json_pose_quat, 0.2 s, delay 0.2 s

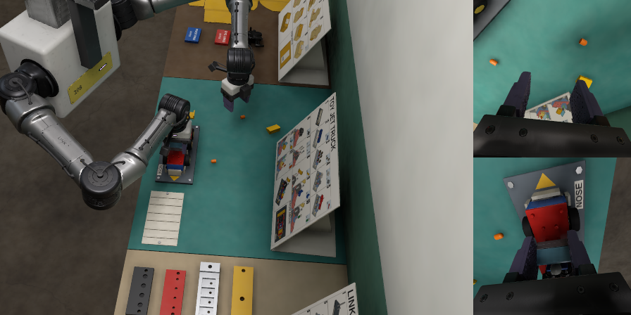R 408 -13 889, 0 0 -100, -90 -44 0, 41. L 500 209 950, 0 0 -100, 34 94 0, 56. Base. Camera 1046 -914 2194, -27 57 -78, 88 48 5
{"right": {"position": [0.408, -0.013, 0.889], "rotation": [0.001, 0.848, -0.530, -0.001], "gripper": 0.041}, "left": {"position": [0.500, 0.209, 0.950], "rotation": [0.001, 0.174, 0.985, 0.002], "gripper": 0.056}, "base": [0.000, 0.000, 0.000]}

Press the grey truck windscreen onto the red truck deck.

{"right": {"position": [0.408, -0.013, 0.884], "gripper": 0.030}}
